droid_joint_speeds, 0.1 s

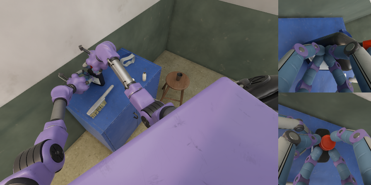R joints 27 -4 78 32 -78 118, 797 -171 193, 62 21 -75, -1 -96 -28, 28, tips 0 -24 178, 31 -1 180, 2 24 178, -19 -2 177. L joints 41 -15 29 69 -38 120, 808 -118 109, 59 -68 -44, 47 -16 87, 6, tips 0 13 176, 12 0 177, 1 -13 178, -10 -1 175. Camera 78 -41 839, 47 -33 -82, -57 -82 0

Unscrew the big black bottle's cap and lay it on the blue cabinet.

[0.00, 0.00, 0.00, 0.00, 0.00, 0.00, 0.93, 0.000, 0.000, 0.000, 0.000, 0.000, 0.000, 0.000, 0.000, 0.000, 0.000, 0.000, 0.000, 0.00, 0.00, 0.00, 0.00, 0.00, 0.00, 1.00, 0.000, -0.079, -0.059, -0.110, 0.003, -0.095, -0.002, 0.110, -0.095, 0.108, -0.005, -0.094]
